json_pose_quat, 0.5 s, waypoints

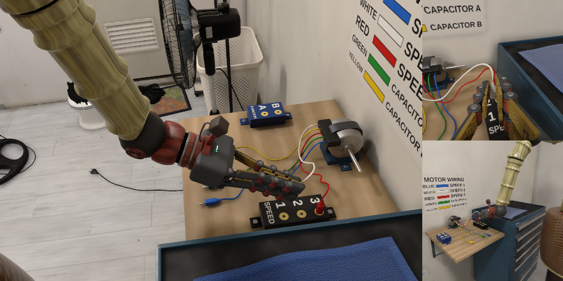R 632 148 99, 84 -37 -39, -38 -92 3, 11. Camera 441 -215 618, 11 70 -70, 97 -24 -9
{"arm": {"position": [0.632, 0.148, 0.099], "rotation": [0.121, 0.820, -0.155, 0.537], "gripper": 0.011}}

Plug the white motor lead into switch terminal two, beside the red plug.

{"arm": {"position": [0.637, 0.129, 0.080], "rotation": [0.106, 0.738, -0.119, 0.656], "gripper": 0.000}}
